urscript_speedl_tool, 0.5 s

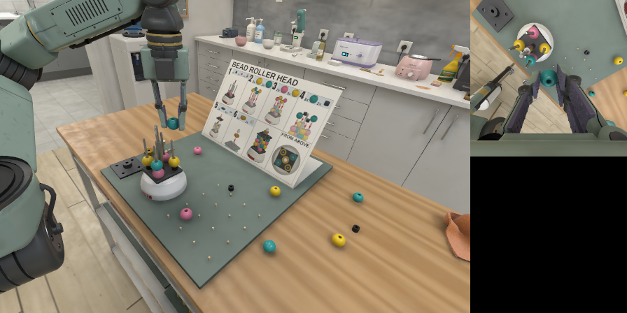R -125 235 474, 0 100 -1, 99 0 13, 26. Base. Camera 470, 3 57 82, 100 -6 0

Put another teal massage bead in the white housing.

speedl(in_tool([0.116, -0.071, -0.010, -0.01, 0.00, -0.16]), a=5)
rq_move(217)
set_base([0.000, 0.000, 0.000])
